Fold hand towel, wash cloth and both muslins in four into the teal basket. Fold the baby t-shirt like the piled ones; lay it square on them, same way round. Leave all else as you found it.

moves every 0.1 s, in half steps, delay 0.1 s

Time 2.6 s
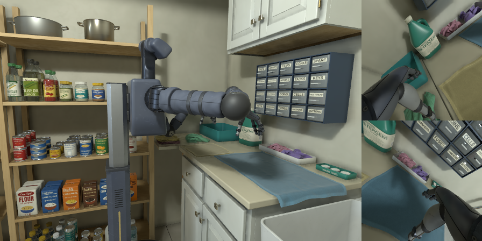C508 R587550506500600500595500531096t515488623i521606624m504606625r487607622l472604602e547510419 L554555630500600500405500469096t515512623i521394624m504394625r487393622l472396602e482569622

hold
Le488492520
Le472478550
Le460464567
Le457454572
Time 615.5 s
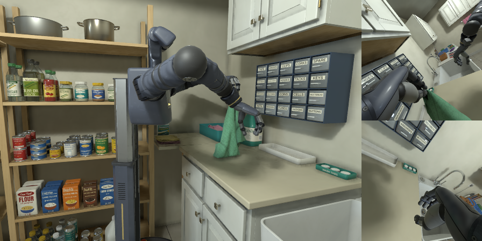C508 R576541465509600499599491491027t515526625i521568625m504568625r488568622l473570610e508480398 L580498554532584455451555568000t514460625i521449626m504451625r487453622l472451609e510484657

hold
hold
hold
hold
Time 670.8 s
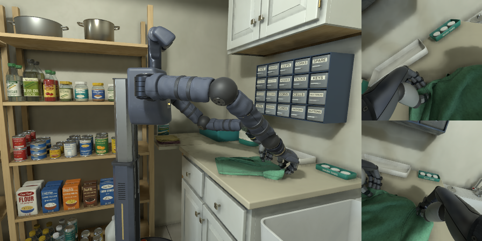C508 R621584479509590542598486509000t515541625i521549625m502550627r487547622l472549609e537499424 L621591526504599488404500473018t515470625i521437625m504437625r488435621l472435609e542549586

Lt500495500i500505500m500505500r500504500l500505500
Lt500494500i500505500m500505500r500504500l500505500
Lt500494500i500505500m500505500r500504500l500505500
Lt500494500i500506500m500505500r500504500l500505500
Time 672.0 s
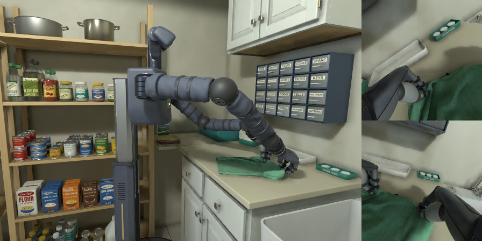C508 R621584479509590542598486509000t515541625i521549625m502550627r487547622l472549609e537499424 L621591526504599488404500473000t515461625i521448626m504449626r488452622l472451609e542549586

hold
L500510502
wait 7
R500500502498502502500 L499500504500506498500
R500498502498504502500 L499490506500514496500
R498492502499506504500 L497480506499518494500
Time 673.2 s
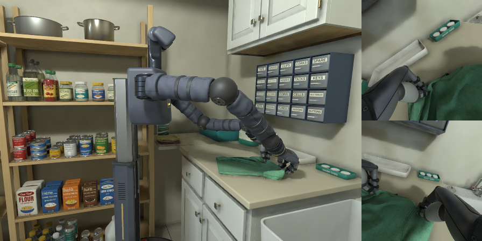C508 R621584479509591541599486509000t515541625i521549625m502550627r487547622l472549609e537499424 L621591526504599487403501474000t515461625i520449626m504450626r488453622l472451609e542549586

R496488500499508504500 L495472507497518494500
R494482501497508504500 L493468505497520494500
R492482499497508504500 L493466507497520494500
R492480499496506502500 L493466507497520494500
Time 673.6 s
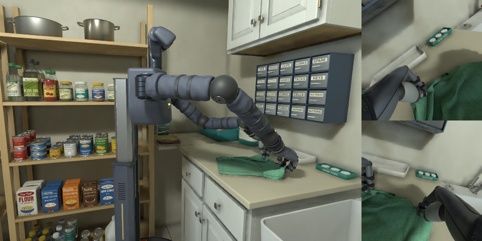C508 R621582479508592539599489504000t515541625i521549625m502550627r487547622l472549609e537497423 L621585527506599485401505488000t515461625i520449626m505450625r488453622l472451609e541549593

R490478499496506502500 L491464509497518492500
R486470500496506500500 L487458510497512492500
R480460500493504495500 L483454508497506494500
R472452499493504493500 L477452507499504494500
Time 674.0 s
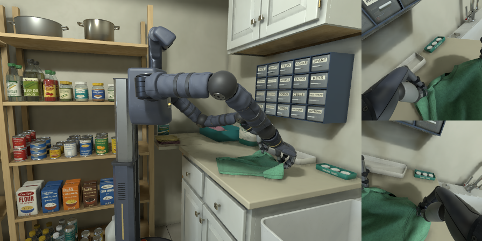C508 R619577479509593537600491499000t515541625i521549625m502550627r487547622l472549609e535494420 L619577529510598483400510500000t515461625i520449626m505450625r488453622l472451609e540548600

R466446500493504493500 L473450507499504492500e498490529
R462444503493504493500 L469448510499504492500
R462444505493504493500e475474475 L469446512499504494500
R462446505493502495500 L467448512497502494500
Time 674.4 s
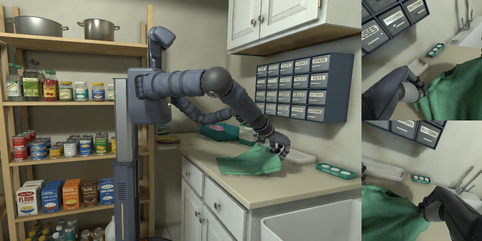C508 R612566479515594531599485497000t515541625i521549625m502550627r487547622l472549609e529491412 L613566530515597481401516503000t515461625i520449626m505450625r488453622l472451609e539546606

R466452504495502495500 L471452510497502494500
R478472503 L483472506
R494490501 L494490501
hold
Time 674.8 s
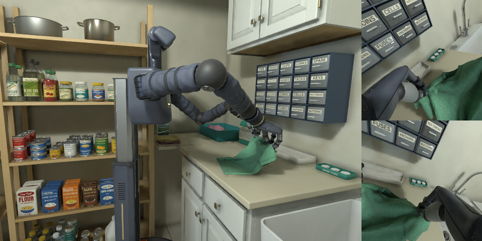C508 R605556479520594527598480496000t515542625i521549625m502550627r487547622l472549609e524487408 L608557532518596480402519504000t515461625i520449626m505450625r488453622l472451609e539545610

hold
hold
hold
hold
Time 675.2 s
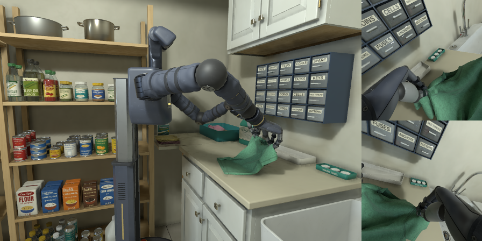C508 R606556479520594528598481496000t515542625i521549625m502550627r487547622l472549609e524487408 L608557532518596480402519504000t515461625i520449626m505450625r488453622l472451609e539545610

L500500500
R500500500
hold
hold
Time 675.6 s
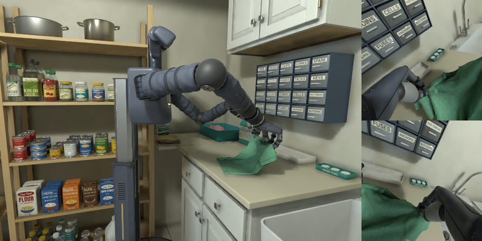C508 R605556479520594528598481496000t515542625i521549625m502550627r487547622l472549609e524487408 L608557532518596480402519504000t515461625i520449626m505450625r488453622l472451609e539545610

hold
hold
hold
R490488503498500498500 L493486505502500498500
R480474504498502496500 L483474508501500496500
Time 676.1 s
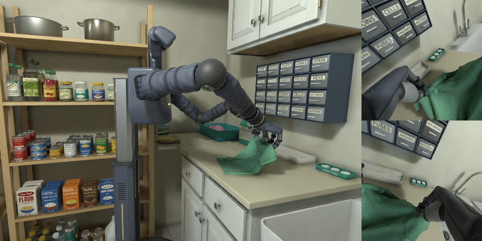C508 R605556479520594527598481496000t515542625i521549625m502550627r487547622l472549609e524487408 L608557532518596480402519504000t515461625i520449626m505450625r488453622l472451609e539545610

R473466507498502496500 L475464509499502494500
R471464508498502496500 L473462511
R471462508497502494500e485478490 L473460511500502496500
R471460508495502495500 L475460511499502494500
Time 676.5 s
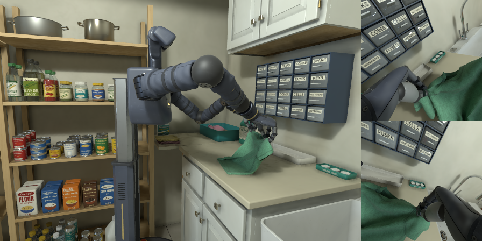C508 R600549481523594525597477494000t515542625i521549625m502550627r487547622l472549609e522485406 L603549535521596480403522505000t515461625i520449626m505450625r488453622l472451609e538543612

R469458508496502497500 L473458511501502494500
R467456506496502497500 L469454512501502496500e506482515
R465454506497502494500 L469452510499502494500e506480515
R465454508497502494500 L469452510499500494500
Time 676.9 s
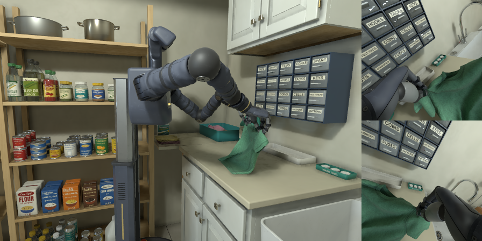C508 R593539482527594522596474494000t515542625i521549625m502550627r487547622l472549609e518480405 L597540537525595480404527507000t515461625i520449626m505450625r488453622l472451609e539541615

R465454508495502495500 L467452510500500496500
R465454508496502497500 L469454512501502496500
R467454508498502496500e486472498 L469454512501502496500
R467454508498502496500 L469454510500502496500
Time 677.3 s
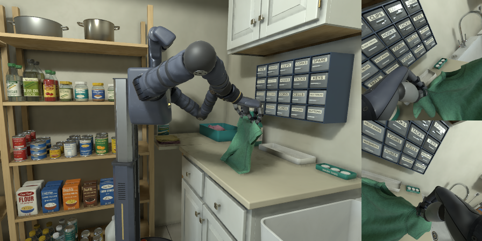C508 R586529484531593519595470493000t515542625i521549625m502550627r487547622l472549609e515476403 L590529539529594480405531508000t515461625i520449626m505450625r488453622l472451609e540537617

R465456508498502496500 L469454510500502496500
R467456508498502496500 L469454510501502496500
R469456508496502497500 L471456508501502496500
R470458506496502497500 L472458505501500496500
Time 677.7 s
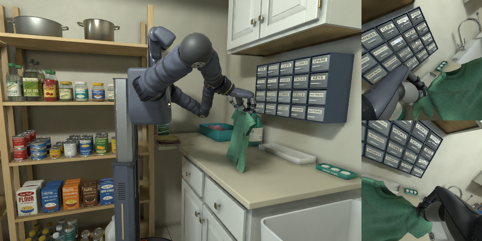C508 R578520485535592517594466492000t515542625i521549625m502550627r487547622l472549609e512470403 L583519541531593479406534509000t515461625i520449626m505450625r488453622l472451609e543533618

R471460508498502496500e489472505 L474462505500500496500
R473464507498502496500e489472505 L477464507500502496500e513464508
R476466505498502496500e491476505 L479466507e512452519
R478470505 L481470506502500498500e512452519
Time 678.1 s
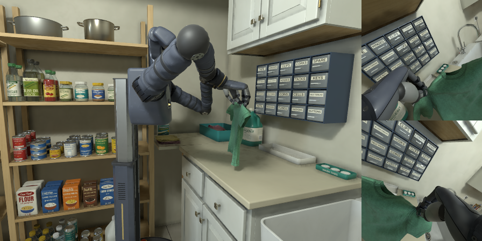C508 R572511486538592514593463491000t515542625i521549625m502550627r487547622l472549609e510465404 L578511543534592479407537510000t515461625i520449626m505450625r488453622l472451609e546528617

R486484504 L488484501e507470511
R496496500 L496496500
hold
hold
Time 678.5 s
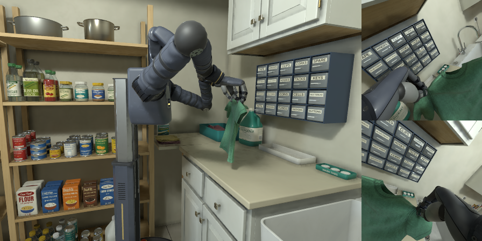C508 R570508487538591513592463491000t515542625i521549625m502550627r487547622l472549609e509462404 L576508543535592480408537510000t515461625i520449626m505450625r488453622l472451609e547521620

hold
hold
hold
hold
